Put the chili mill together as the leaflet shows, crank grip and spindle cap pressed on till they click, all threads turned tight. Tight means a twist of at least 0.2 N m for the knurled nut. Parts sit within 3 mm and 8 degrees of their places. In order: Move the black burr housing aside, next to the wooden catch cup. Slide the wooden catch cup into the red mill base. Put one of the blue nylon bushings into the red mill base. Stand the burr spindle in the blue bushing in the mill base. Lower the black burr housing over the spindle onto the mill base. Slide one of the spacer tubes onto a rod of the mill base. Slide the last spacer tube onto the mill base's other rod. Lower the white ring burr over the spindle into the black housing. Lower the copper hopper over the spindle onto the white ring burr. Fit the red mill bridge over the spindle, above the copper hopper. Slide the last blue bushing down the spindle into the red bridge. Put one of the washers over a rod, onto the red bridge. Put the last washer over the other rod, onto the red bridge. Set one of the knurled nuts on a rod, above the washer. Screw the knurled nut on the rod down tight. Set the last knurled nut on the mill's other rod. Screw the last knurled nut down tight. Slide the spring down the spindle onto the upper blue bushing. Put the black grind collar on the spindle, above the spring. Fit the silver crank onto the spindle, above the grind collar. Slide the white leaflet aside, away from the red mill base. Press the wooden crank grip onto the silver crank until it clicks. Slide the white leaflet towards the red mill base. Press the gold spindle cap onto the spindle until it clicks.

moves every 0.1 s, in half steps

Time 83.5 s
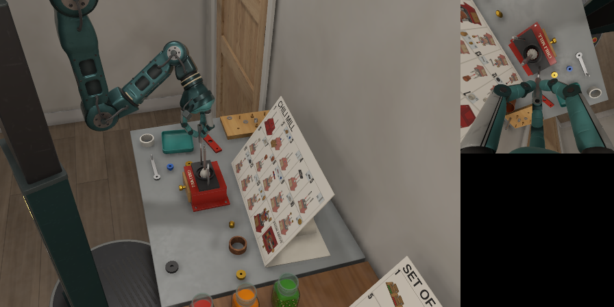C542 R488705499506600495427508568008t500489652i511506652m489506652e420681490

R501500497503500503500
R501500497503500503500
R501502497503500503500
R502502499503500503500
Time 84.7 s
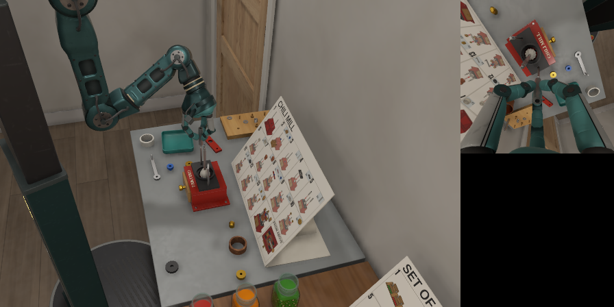C542 R489707499503600498427503569008t500489652i511506652m489506652e420681490

Rm514491491
Rm514491491
Rm514491491
Rm514491491
Rm513491491
Rm513491491
R500504500m513491491
R500526500i487494493m513491492
R500548500i487494493m513490492
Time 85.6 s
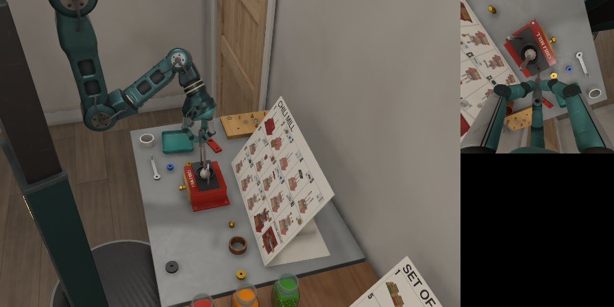C542 R489711499503600498427503569008t500489652i511506652m489506651e419681490

R498558501i487494493m513490492
R498562501t499511494i485493491m516489490
R500558500500500500500t499512493i483491489m517488488
R500550500t499514492i481490488m519487486
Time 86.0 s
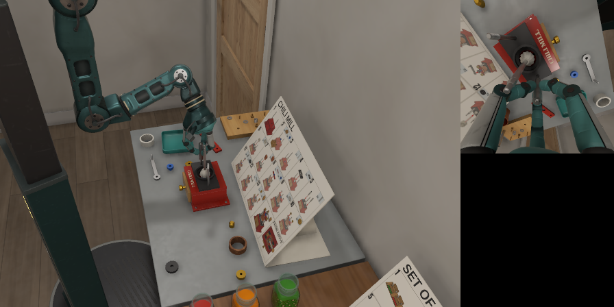C542 R489723499502600498427503569008t500489651i511506652m489506651e415681488

R500536500t499514493i482491489m519487487
R500524500i482491489m519487487
R500510500500500500500i482491489m519487487
Rt499514493i482491489m519487487
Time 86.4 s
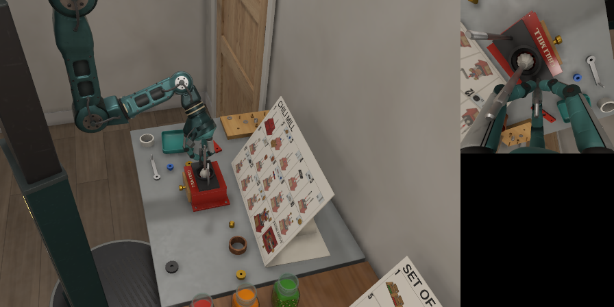C542 R489728499502600498427503569007t500489652i511506652m489506651e414681488

Rt499511494i485492491m516489489
Rt499509495i487494493m513490491
R500500500t499507497i490496495m510493494
Rt500503499i497498498m504497498
Rt500499500i501500500m499500500
hold
Rt500498500i501501500m499501500
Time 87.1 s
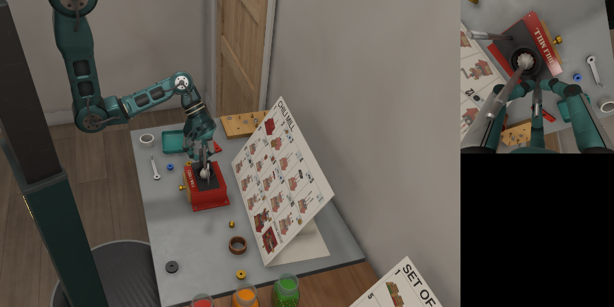C542 R489728499502600498427503569012t500487652i513507652m487508652e414681488

Ri502501499m498501499
Rt500493500i505503500m495503500
Rm495503500
Rm497502501
Rt500498500
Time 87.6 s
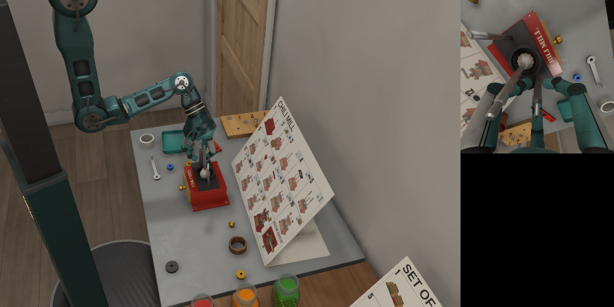C542 R489728499502600498427503569023t500480652i517510652m482510652e414681488

R500496500
R500472500
R500446500
R500430500
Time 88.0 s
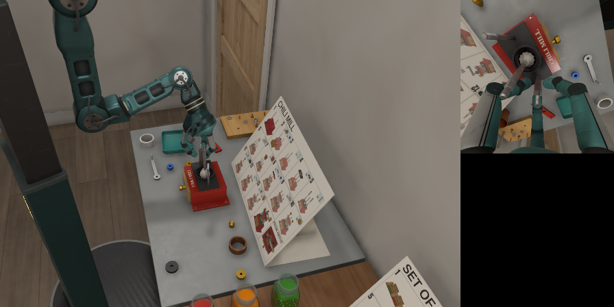C542 R489722499502600498427503569024t500480652i518510652m482510652e415681488

R503428501
R512428510499496503500
R527434522499492503500
R552448547501482502500
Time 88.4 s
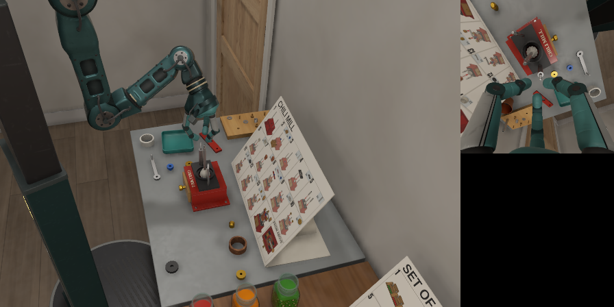C542 R491707501502600498425503567024t500480652i518510652m482510652e423681492

R573462569501474502500
R581470581499470503500
R579472586501470502500
R574474590503470501500
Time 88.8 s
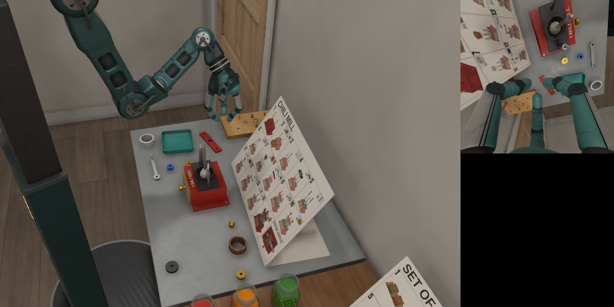C542 R507700517500600498413501550024t500480652i518510652m482510652e442677502

R569474592502470499500
R561474588500472500500
R552478581502474499500
R536492563502480499500
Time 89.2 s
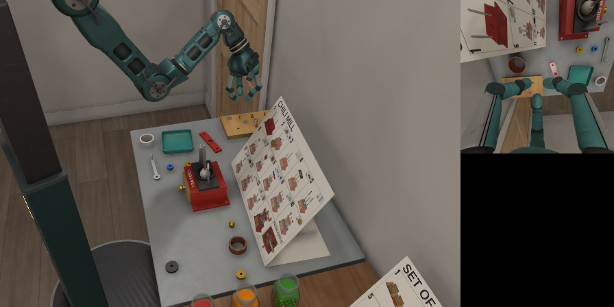C542 R521694536500600498405501530024t500480652i518510652m482510652e455669512

R522506543502488499500
R510508520502494499500
hold
hold
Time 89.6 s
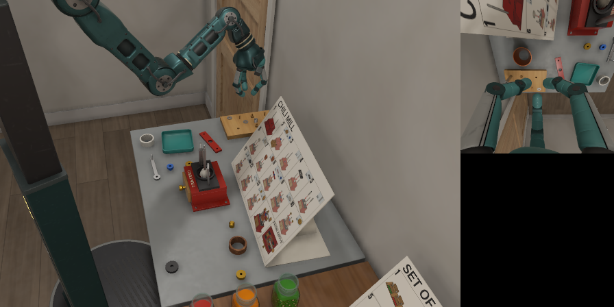C542 R524695542500600498403500525024t500480652i518510652m482510652e457667515

hold
hold
R501504502
R500514500e500514500
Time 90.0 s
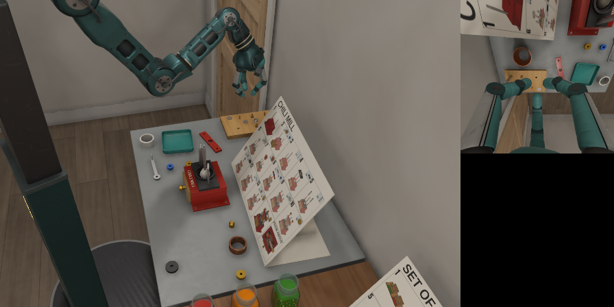C542 R524695542500600499403501525024t500480652i518510652m482510652e457668515

R500526500e500528500
R500538500e500540500
R500546500e497544499
R500554500e495546498
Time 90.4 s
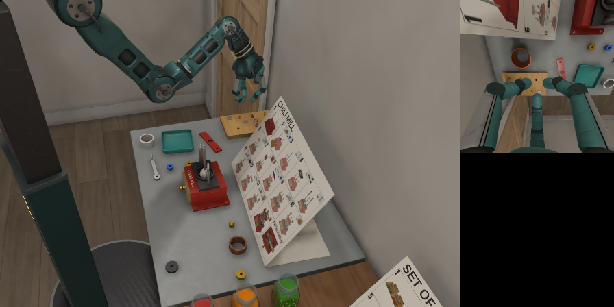C542 R523703542500600499403500525024t500480652i518510652m482510652e457675515

R500548500e497544499
R500544500e500542500
R500538500e500542500
R500542500e500542500
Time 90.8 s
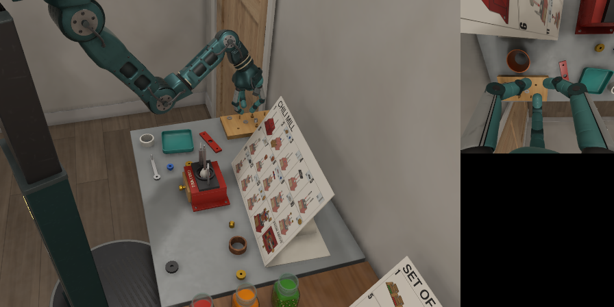C542 R523714542500600499403500525024t500480652i518510652m482510652e456685515

R500542500e500542500
R500540500e500542500
R500540500e500542500
R500542500e500542500
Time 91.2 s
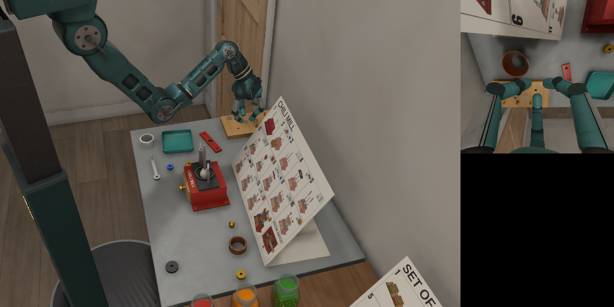C542 R524722542500600499403501525024t500480652i518510652m482510652e456694515

R500540500e500542500
R500538500e501542502
R500530500e503540503
R500518500e503528503
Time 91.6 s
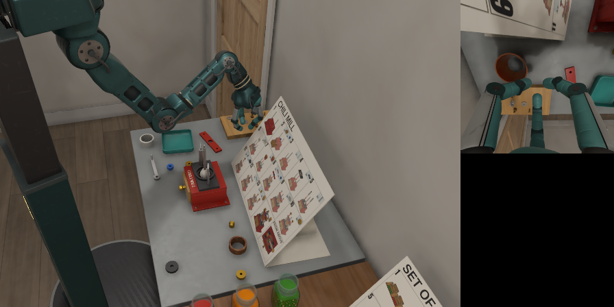C542 R523731542500600499403501525024t500480652i518510652m482510652e457703515

hold
hold
hold
hold
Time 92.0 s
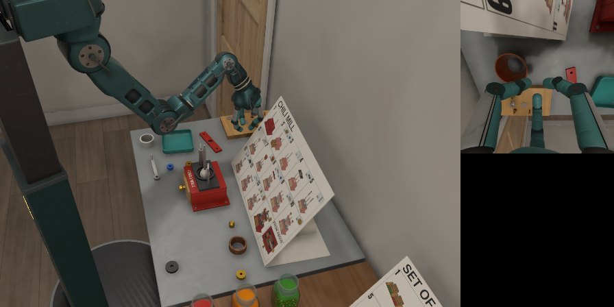C542 R523731542500600499403501525024t500480652i518510652m482510652e457704515

hold
R505472502
R513440506499500498500
R525416516497498499500
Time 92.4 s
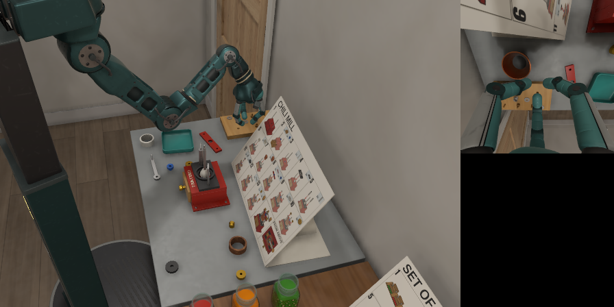C542 R525723543501600499403501525024t500480652i518510652m482510652e460702517

R539412530497496499500
R562438552497492499500
R577478569497488499500
R577518580500486500500
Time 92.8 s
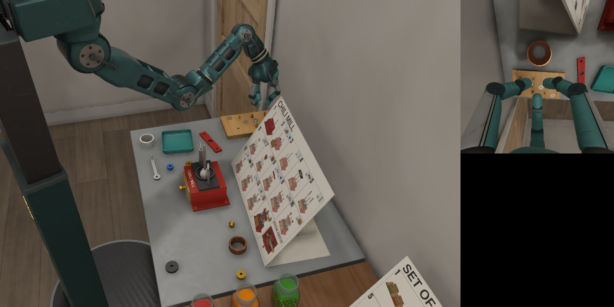C542 R539713555501600496402502518024t500479652i518510652m482510652e472688526

R568546579502486499500
R550562571504488500500
R530564557506490500500
R514558537506494500500
